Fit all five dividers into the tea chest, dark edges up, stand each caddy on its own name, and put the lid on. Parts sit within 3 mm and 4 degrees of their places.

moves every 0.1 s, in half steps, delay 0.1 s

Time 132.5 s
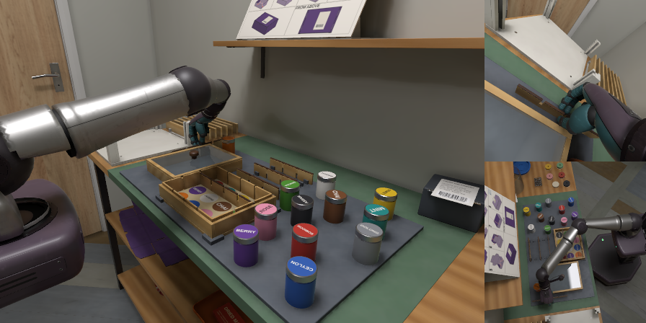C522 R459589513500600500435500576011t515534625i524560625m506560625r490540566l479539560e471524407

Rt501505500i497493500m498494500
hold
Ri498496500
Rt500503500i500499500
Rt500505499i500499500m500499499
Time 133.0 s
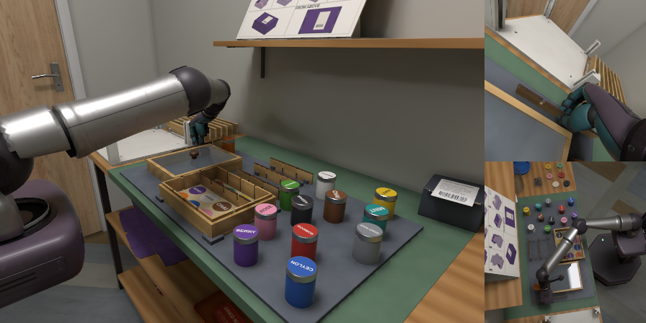C522 R459589513500600500435500576003t515537625i521555626m504555626r490540566l479539560e471524407

Rt500507498i500498499m500498498
Rt500508498i499497499m500497498
Rt500508497i499496498m500496498
Rt500509497i499495498
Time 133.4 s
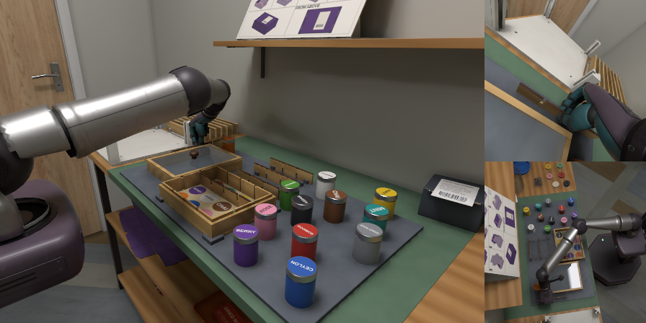C522 R459589513500600500435500576002t515539625i521555626m504555625r490540566l479539560e471524407

Ri500494498m501495498
hold
hold
R499482497
R500464496
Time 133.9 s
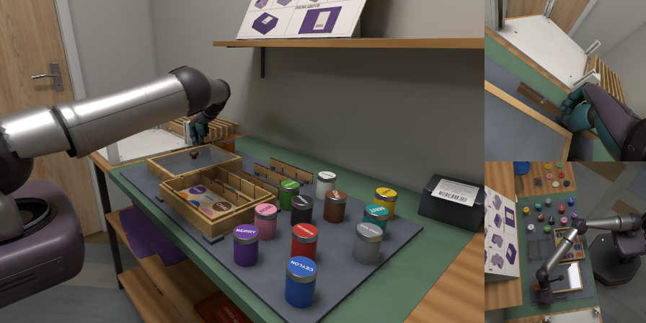C522 R459589513500600500435500576001t515539624i521555625m504555625r490540566l479539560e471524407

R500440496
R500428496
R499428497
R499440497
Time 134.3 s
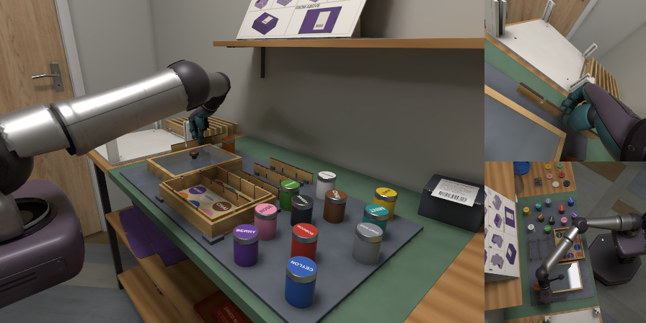C522 R459582513500600500435500576001t515539624i521555625m504555625r490540566l479539560e471521407

R499460497500498500500
hold
hold
hold
